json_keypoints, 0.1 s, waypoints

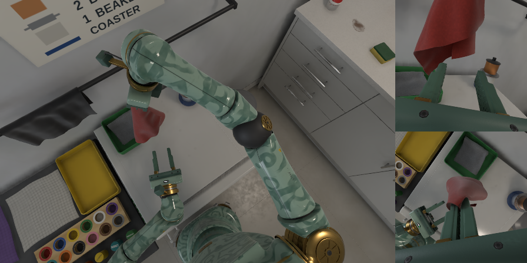R 606 -88 1280, 22 26 -94, 76 -65 0, 2. L 512 -59 1039, 92 -38 4, -38 -92 1, 43. Base. Camera 307 -72 1795, 25 -18 -95, -58 -82 0
{"right": {"points": [579.6, -118.7, 1393.0, 597.5, -80.6, 1280.1, 614.1, -94.7, 1280.0]}, "left": {"points": [401.1, -12.9, 1034.1, 499.8, -87.9, 1039.4, 523.9, -29.7, 1039.0]}, "base": [0.0, 0.0, 0.000]}

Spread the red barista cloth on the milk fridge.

{"right": {"points": [579.4, -118.8, 1392.9, 598.1, -81.2, 1280.1, 613.5, -94.5, 1280.0]}, "left": {"points": [401.1, -12.7, 1034.6, 499.7, -88.1, 1039.5, 524.1, -29.3, 1039.2]}, "base": [0.1, 0.2, 0.000]}
